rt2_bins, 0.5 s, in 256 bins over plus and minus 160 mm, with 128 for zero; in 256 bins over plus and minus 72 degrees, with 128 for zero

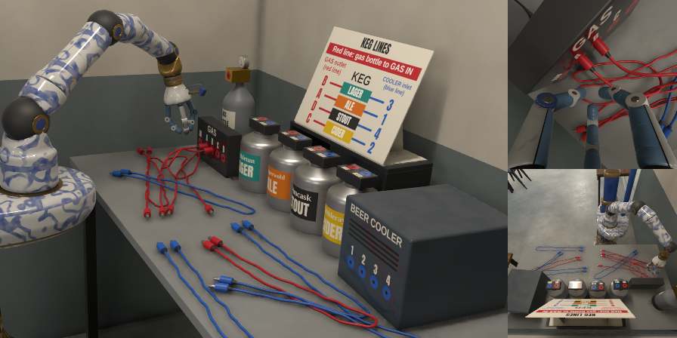R 599 292 878, 22 -12 -97, -94 -30 -18, 23, tips 0 -19 147, 17 10 146, -17 10 146. Base. Camera -203 -1610 1478, 46 82 -33, 88 -47 6

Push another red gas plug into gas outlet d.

0 107 148 133 152 142 46 214 128 128 128 128 128 128 128 128 128 128 128 128
